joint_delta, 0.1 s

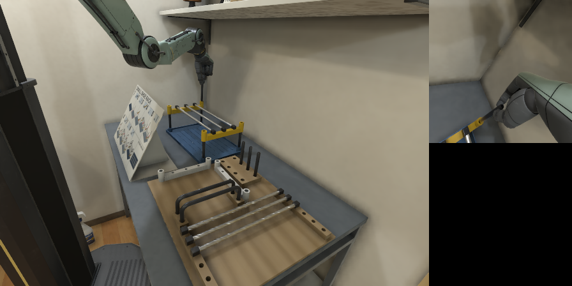R joints -58 36 69 1 -64 -2, 460 639 272, 3 5 -100, 51 86 6, 0, tips 20 44 148, 21 70 150, 8 53 76, -13 51 67. Torso joints 801. Base. Camera 365 -568 524, 13 88 -46, 99 -12 5

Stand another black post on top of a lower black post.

R500499495500507500500t502514496i502488496m500500500r500500500 B500500500
